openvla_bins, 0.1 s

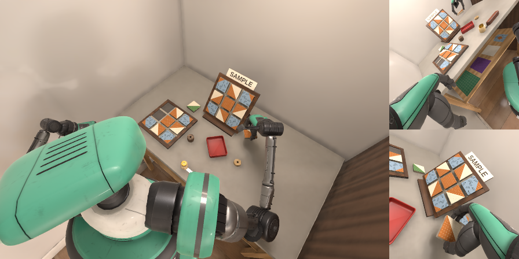R 261 9 904, 2 52 85, 1 -86 52, 55, tips 15 11 124, 24 81 125, 7 81 125, -10 43 56, -22 42 51. L -450 55 924, 2 53 85, -87 42 -25, 74, tips 15 -2 124, 24 -91 126, 7 -92 126, -10 -40 66, -21 -39 59. Base. Camera 890, -1 -53 -85

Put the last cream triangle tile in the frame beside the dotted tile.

109 130 127 128 125 123 107 128 129 128 128 128 128 128 128 128 128 128 128 128 128 128 128 128 128 128 128 128 198 128 128 128 128 128 128 128 128 128 128 128 128 128 128 128 128 128 128
